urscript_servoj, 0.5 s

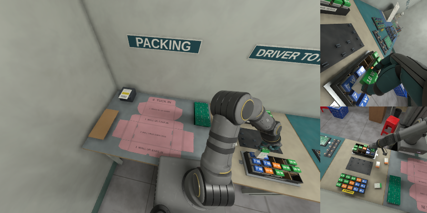R joints -6 39 -63 118 2 21 39, 269 -372 142, -21 0 -98, 1 -100 0, 22, tips 13 14 105, 12 62 105, 5 37 60. Torso joints 540. Base. Camera 15 167 752, 62 7 -78, 12 -99 0
servoj([-0.0985, 0.6727, -1.0927, 2.0552, 0.0392, 0.3638, 0.6810])
rq_move(185)
set_thumb([0.013, 0.014, 0.105])
set_index([0.012, 0.062, 0.105])
set_middle([0.005, 0.037, 0.060])
set_torso([0.540])
set_base([0.000, 0.000, 0.0000])

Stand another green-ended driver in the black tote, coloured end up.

servoj([0.5245, 0.6714, -0.8005, 1.8074, 0.1031, 0.3097, 0.4174])
rq_move(232)
set_thumb([0.013, 0.018, 0.104])
set_index([0.013, 0.058, 0.105])
set_base([0.000, 0.000, -0.0001])
